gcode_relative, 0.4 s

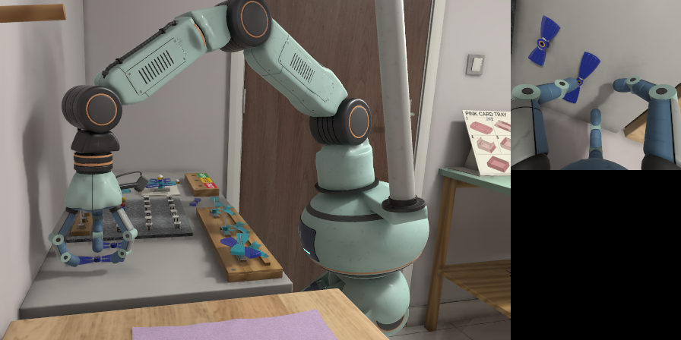R 494 322 22, 0 0 -100, -15 99 0, 58, tips 0 -38 142, 31 18 139, -32 18 140. Base. Camera 333 1022 314, -15 -97 -19, -99 14 4

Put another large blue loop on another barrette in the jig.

G91 G1 X1.1 Y-8.7 Z6.6 A0.0 B0.0 C0.5 S37.6
M100 (thumb) 0.0 6.4 -4.6
M100 (index) -5.0 -2.4 0.1
M100 (middle) 5.2 -3.3 -0.3
